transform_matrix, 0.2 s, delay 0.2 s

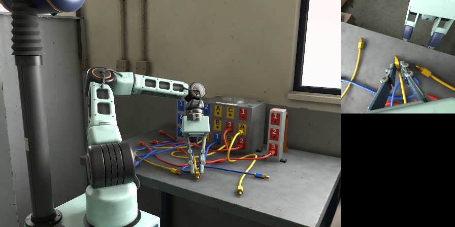R 411 -35 32, -41 -29 -87, -59 81 0, 17. Base. Camera -515 -555 474, 80 55 -23, 56 -83 0
matrix: -0.701 -0.586 -0.406 0.411 -0.508 0.811 -0.292 -0.035 0.500 0.001 -0.866 0.032; gripper: 0.017
base: 0.000 0.000 0.000

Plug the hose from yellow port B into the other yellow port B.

matrix: -0.559 -0.760 -0.332 0.428 -0.654 0.650 -0.387 -0.030 0.510 0.001 -0.860 0.082; gripper: 0.000
